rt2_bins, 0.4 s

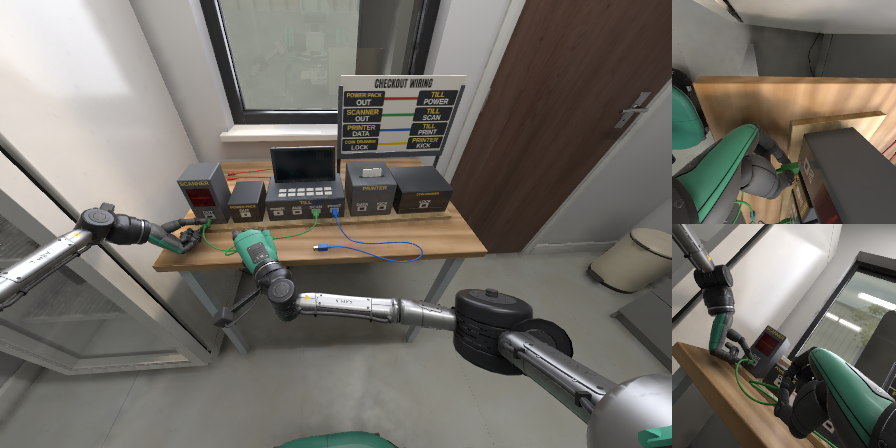R 543 176 872, 67 37 -64, 56 32 77, 0, tips 18 39 107, 20 51 108, 7 45 63, -10 43 56, -22 42 51. L 661 318 848, 64 -77 -8, 7 -5 100, 0, tips 14 -36 124, 16 -55 126, 7 -45 62, -10 -43 56, -22 -42 51. Base. Head -6 34. Camera 147 -9 1292, 74 -8 -67, -10 -99 1

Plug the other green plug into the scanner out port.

0 128 128 128 128 128 128 255 128 128 128 128 128 128 128 128 128 128 128 128 128 128 128 131 128 128 132 129 128 255 128 128 128 128 128 128 128 128 128 128 128 128 128 128 128 128 128 128 128 128
